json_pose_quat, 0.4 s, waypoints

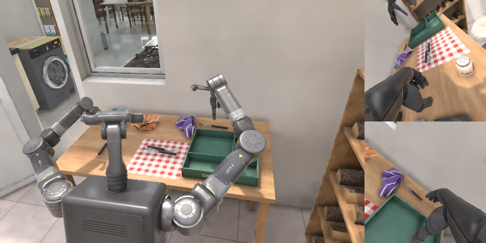R 701 -249 972, 0 0 -100, 100 0 0, 96, tips 15 -12 123, 21 106 124, 4 106 125, -13 107 122, -28 104 102. L 611 291 841, 0 0 -100, -25 97 0, 30, tips 15 -24 124, 21 -69 126, 4 -69 126, -13 -70 121, -27 -72 109. Base. Camera -382 -347 1605, 82 21 -53, 20 -98 -6
{"right": {"position": [0.701, -0.249, 0.972], "rotation": [0.001, 0.708, 0.706, -0.001], "gripper": 0.096, "thumb": [0.015, -0.012, 0.123], "index": [0.021, 0.106, 0.124], "middle": [0.004, 0.106, 0.125], "ring": [-0.013, 0.107, 0.122], "little": [-0.028, 0.104, 0.102]}, "left": {"position": [0.611, 0.291, 0.841], "rotation": [0.000, -0.126, 0.992, -0.001], "gripper": 0.030, "thumb": [0.015, -0.024, 0.124], "index": [0.021, -0.069, 0.126], "middle": [0.004, -0.069, 0.126], "ring": [-0.013, -0.070, 0.121], "little": [-0.027, -0.072, 0.109]}, "base": [0.000, 0.000, 0.000]}

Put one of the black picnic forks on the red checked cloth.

{"right": {"position": [0.701, -0.249, 0.971]}, "left": {"position": [0.611, 0.354, 0.805], "rotation": [-0.001, -0.014, 1.000, -0.001], "middle": [0.004, -0.070, 0.126]}}
